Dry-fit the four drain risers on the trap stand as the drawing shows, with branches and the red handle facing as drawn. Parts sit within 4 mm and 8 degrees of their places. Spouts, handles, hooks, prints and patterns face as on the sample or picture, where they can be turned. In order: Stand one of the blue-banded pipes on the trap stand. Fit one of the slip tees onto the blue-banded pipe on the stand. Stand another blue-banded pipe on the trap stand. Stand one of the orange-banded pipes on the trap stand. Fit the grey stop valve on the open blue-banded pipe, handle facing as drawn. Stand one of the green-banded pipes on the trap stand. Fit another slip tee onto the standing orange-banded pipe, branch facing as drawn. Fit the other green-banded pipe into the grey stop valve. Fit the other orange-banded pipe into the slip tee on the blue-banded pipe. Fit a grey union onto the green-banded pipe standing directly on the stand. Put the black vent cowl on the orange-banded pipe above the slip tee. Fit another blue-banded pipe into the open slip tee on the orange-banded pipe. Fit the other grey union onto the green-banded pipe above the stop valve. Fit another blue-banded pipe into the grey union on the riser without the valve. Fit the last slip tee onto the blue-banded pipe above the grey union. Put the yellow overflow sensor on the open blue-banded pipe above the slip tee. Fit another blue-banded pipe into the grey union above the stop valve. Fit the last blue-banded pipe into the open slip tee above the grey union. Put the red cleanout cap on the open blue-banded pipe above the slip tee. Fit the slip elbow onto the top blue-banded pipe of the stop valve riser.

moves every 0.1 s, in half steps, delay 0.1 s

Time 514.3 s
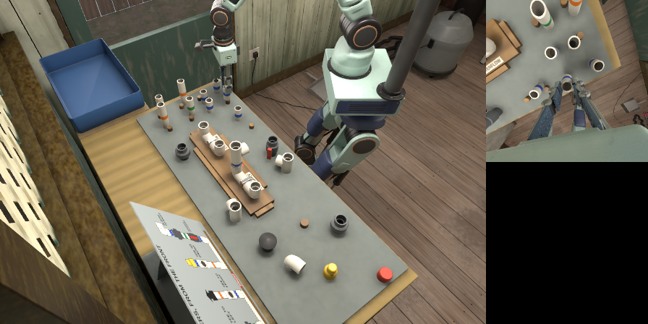C553 R482704497499600500469500595025e546573492

R468456418
R469462416
R467466415
R466466414
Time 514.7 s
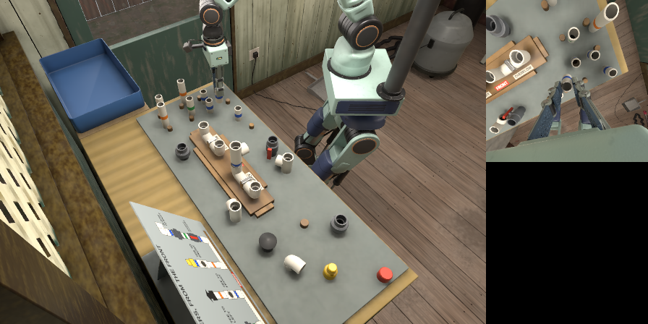C553 R476695482500600501469499595025e546573487

R465470416
R466474414
R468480418
R473494434
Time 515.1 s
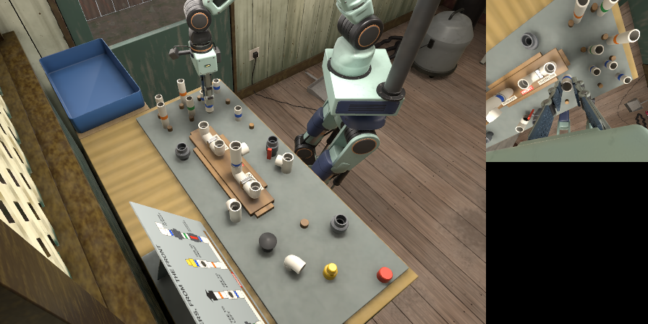C553 R468688461500600501469500595025e542577479

R481508454
R492508477
R497502493
hold
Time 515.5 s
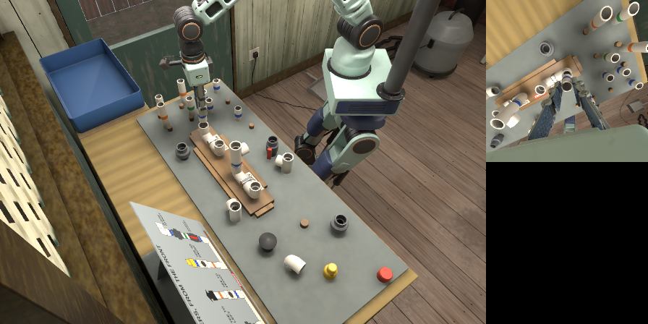C553 R465689452500600501469499595025e539580476

hold
R499516502
R499528502
R499528502
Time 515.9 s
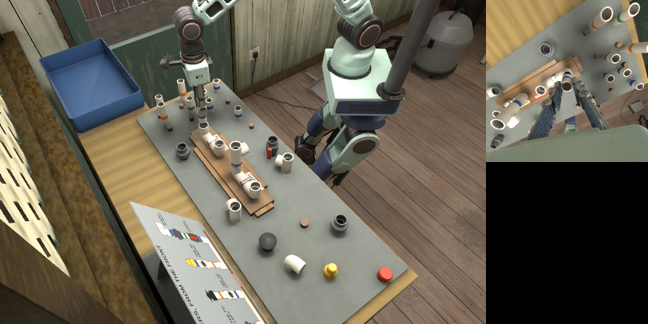C553 R464691453500600500469500595025e538580475

R500518500
R500514500
R500516500
R500516500
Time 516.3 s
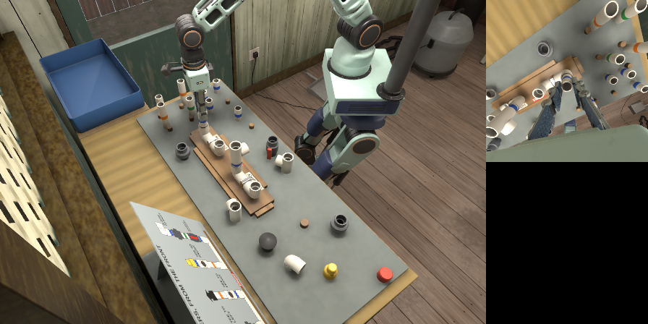C553 R464695453500600500469500595025e537581475

R500520500
R500524500
R500528500
R502532501
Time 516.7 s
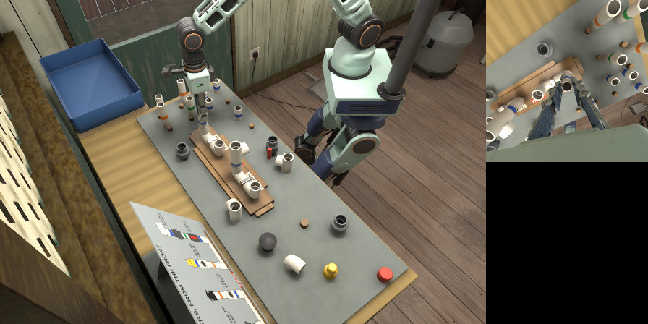C553 R464696452499600500469500595025e536582475

R502536501
R502536501
R502534501
hold
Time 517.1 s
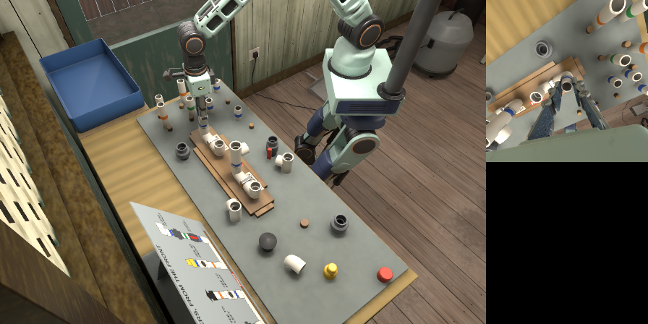C553 R464699452499600500469500595025e535583474

hold
hold
hold
R502514501
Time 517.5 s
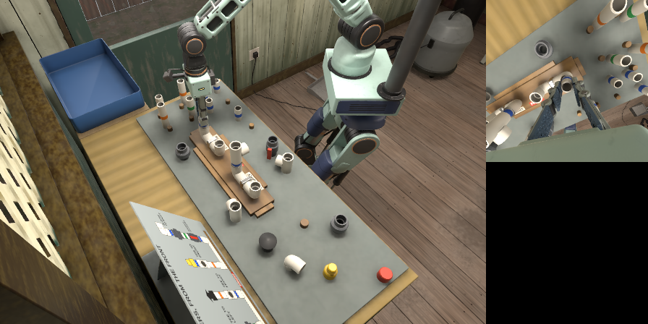C553 R464699452499600500468500595025e535583474

R502504501502502497521
R502502501
R500500503
R500498500500500500500
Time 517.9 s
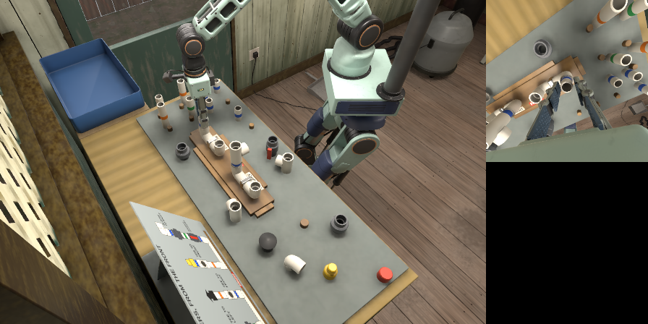C553 R465700453500600501469499595046e535583474

R500498500
hold
R500494500
R499468502
R496442509
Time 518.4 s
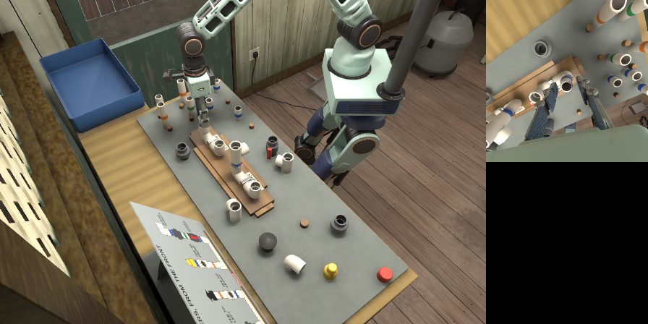C553 R465698453500600501469499595046e536582475

R482444539
R465464573
R454486595
R452498601
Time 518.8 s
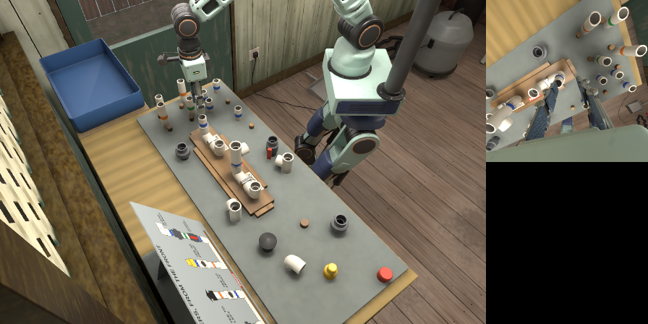C553 R459688463500600501469499595046e536581481

R454502602
R453502599
R453502599
R454504598
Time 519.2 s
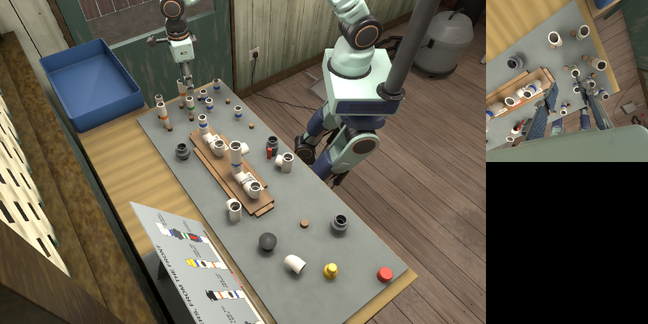C553 R450688485500600501469500595046e529585490

R462502584
R470502562
R484500533
hold
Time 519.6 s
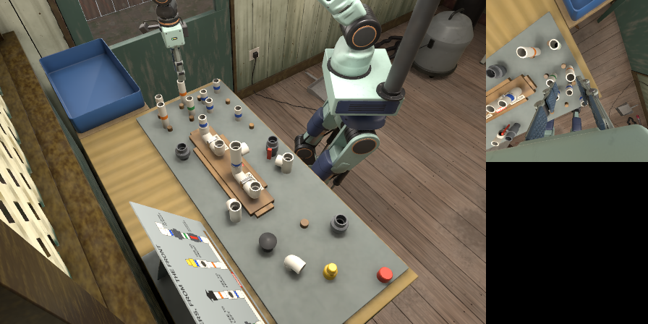C553 R442689502500600500469500595046e524590496

hold
hold
R500502500
hold
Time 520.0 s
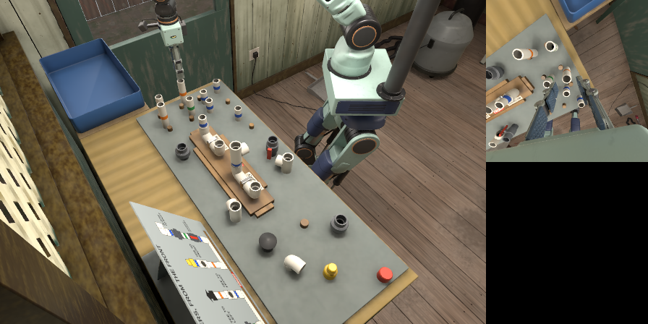C553 R442689502500600501469499595046e524590496

hold
hold
hold
R501522498
R501542498497500500500
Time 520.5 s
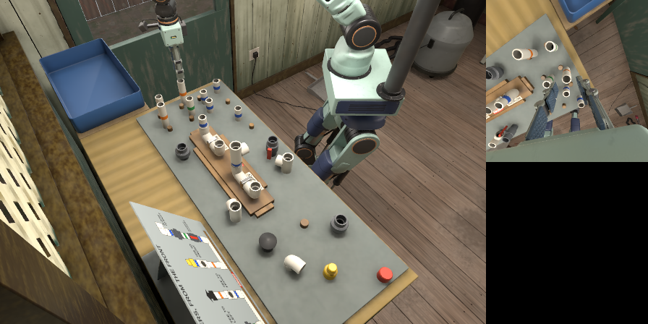C553 R442690502500600501469499595046e524590496

R500550497
R500544500e487514493
R500534500
R500524500
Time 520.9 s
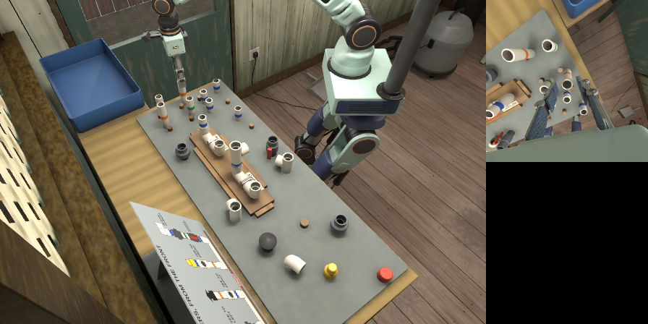C553 R442699502500600500469500595046e522593495

R499512502
hold
hold
R500500500500500500460
R500500500500500500460
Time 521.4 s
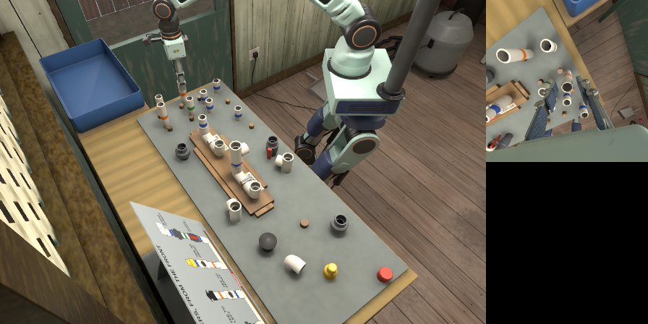C553 R442701502500600500469500595046e521594495

R500500500500500500460
R500500500500500500461
hold
hold
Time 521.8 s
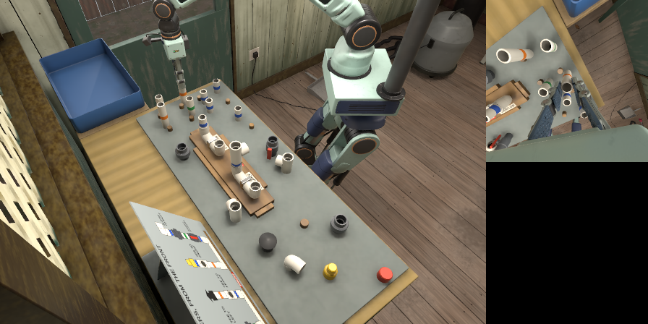C553 R442701502500600500469500595025e521594495

hold
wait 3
R500498500
hold
hold
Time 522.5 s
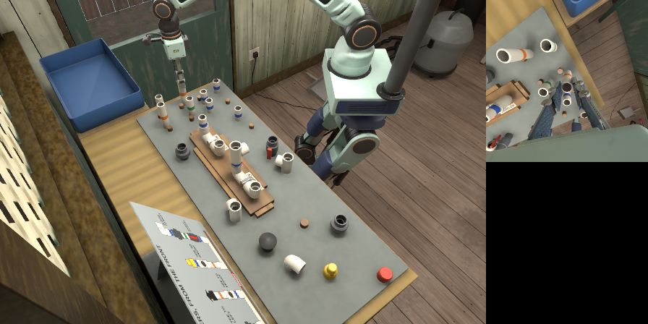C553 R442701502500600500469500595025e521594495

hold
R500468500500504500500
R501434498500510500500
R505408489500520500500
R512400477501530498500
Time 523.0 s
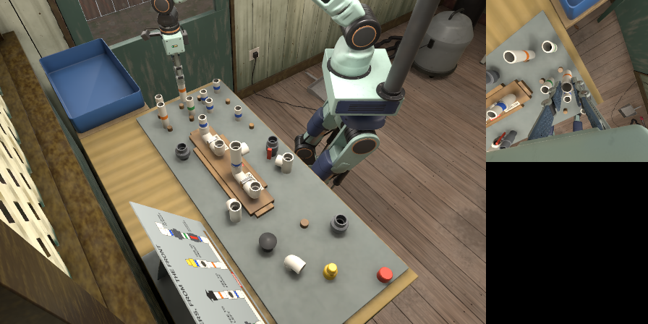C553 R442692501500600500474500597025e525590494

R522402459501534498500
R531414443500534500500
R537430428500536500500
R543444420500536497500
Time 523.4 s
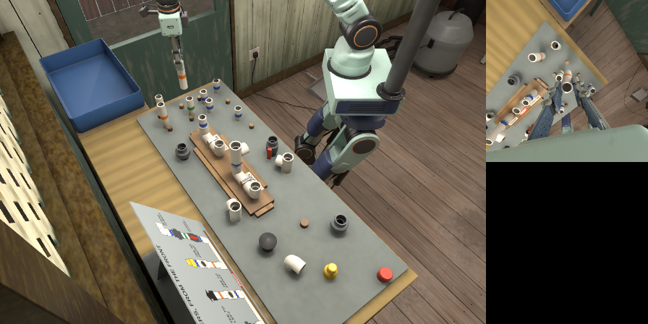C553 R446674493499600500496500600025e532583490

R546456412500534497500
R548466409501534498500
R549474405500536500500
R550482403500536500500
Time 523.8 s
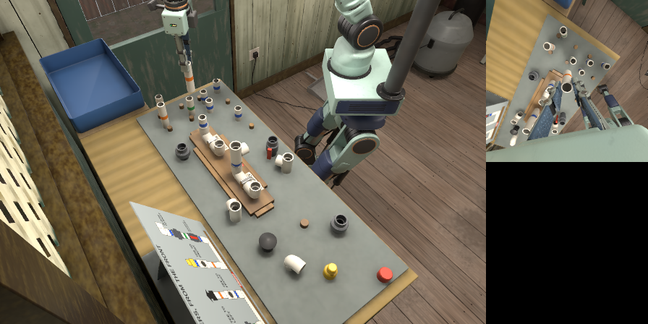C553 R456664475500600500522500597025e542576482

R550488403498536499500
R551494401498536499500
R550502403498536499500
R550514406498536499500
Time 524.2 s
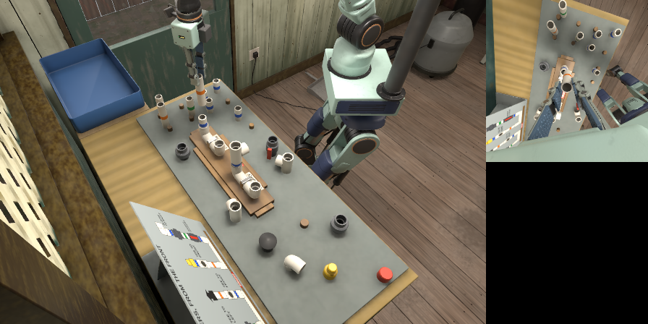C553 R468661451499600500551500586025e551573474

R546532412498534499500
R539552425500534500500
R526560450500530500500
R513556475498522499500
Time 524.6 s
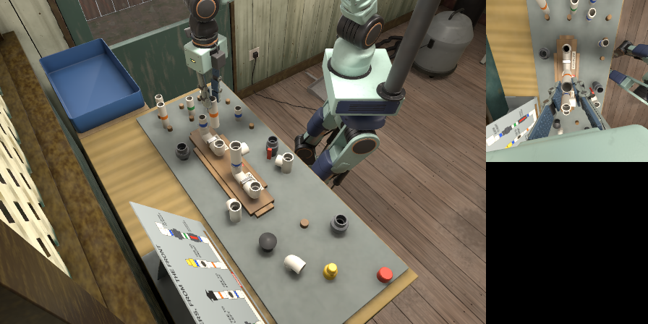C553 R477669433499600501571500571025e554574467

R503534492498512499500
hold
hold
hold
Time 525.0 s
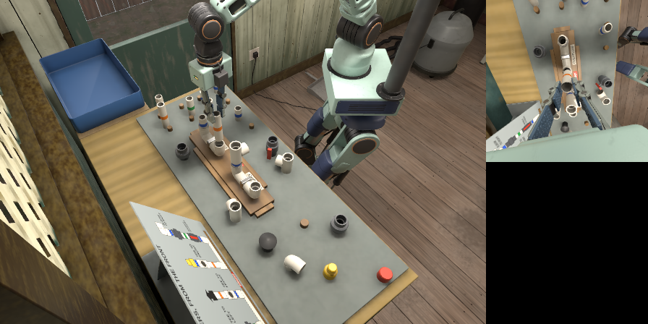C553 R478675431500600500576500565025e552575466

R500516500
R502530501
R502530501
R499518502
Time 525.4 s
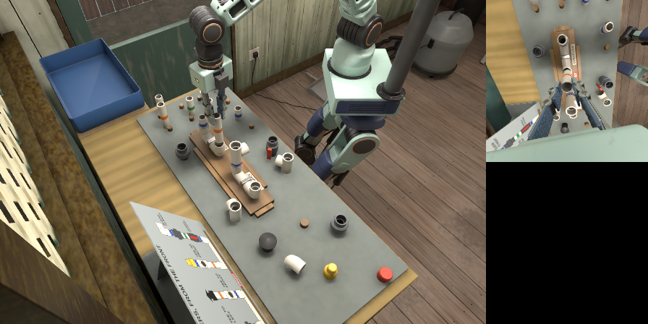C553 R478678431500600500576500565025e552575466

R499514502
R500516500
R500516500
R502518501
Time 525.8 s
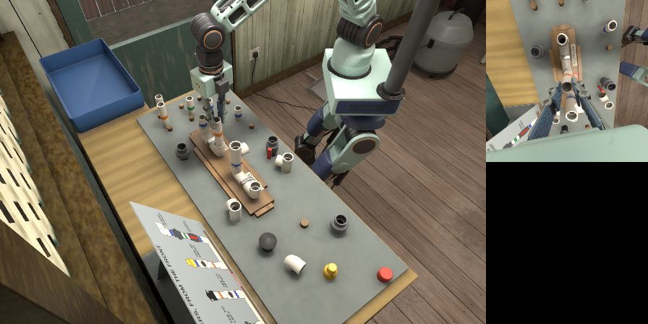C553 R478682432499600500576501565025e551576465

R502524501
R503526500
R503530500
R503532500
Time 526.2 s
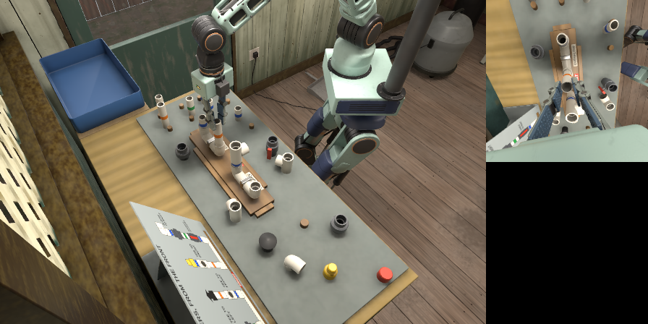C553 R478684432499600499576501565025e550576465

R502532501
R502532501
hold
hold
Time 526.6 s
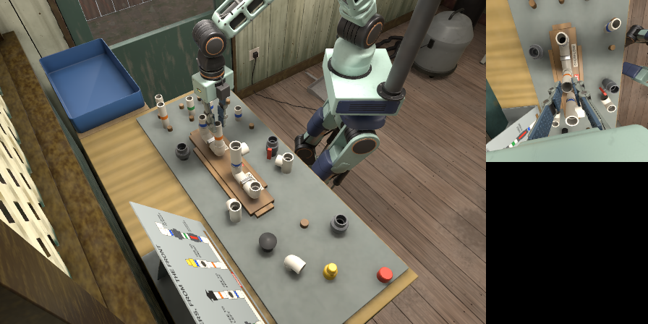C553 R478686432499600499576502565025e549577464

R501514498
R501504498501500498521
R502500501
hold
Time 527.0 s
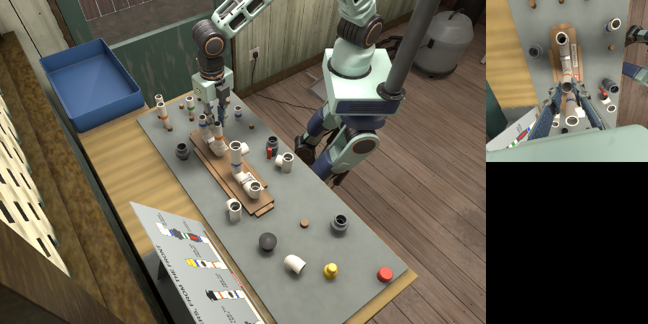C553 R478686431499600500576501565031e550577464

hold
R498496499501500498512
R500472497501502498500
R504446501500508500500
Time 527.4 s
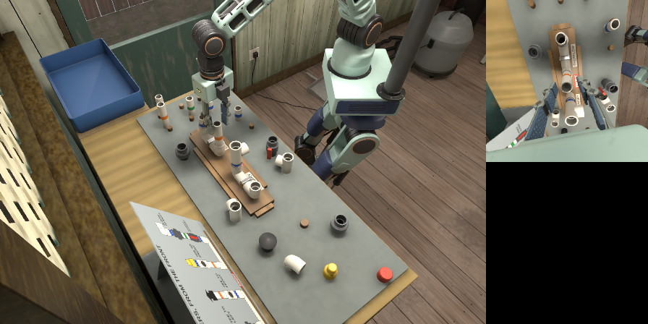C553 R478685432500600500576500565057e550577464

R528438505499520502500
R557450506500530500500
R576480508500536500500
R585510509500536500500
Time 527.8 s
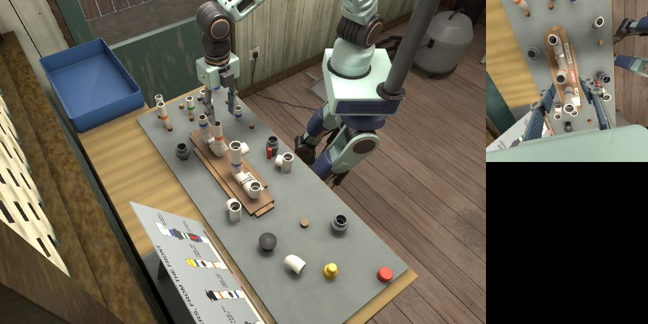C553 R484675432499600500584501554058e558572468

R588530511501536498500
R585536512501536498500
R583542511501538498500
R580548508501536498500
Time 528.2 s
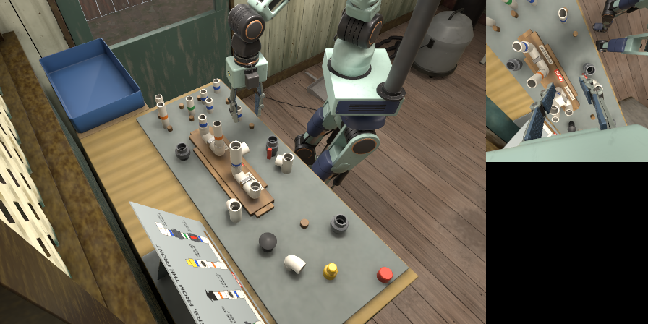C553 R505680435499600500597501526058e571565474

R573556508501536498500
R563564508498536499500
R543562506498532499500
R525554503500524500500
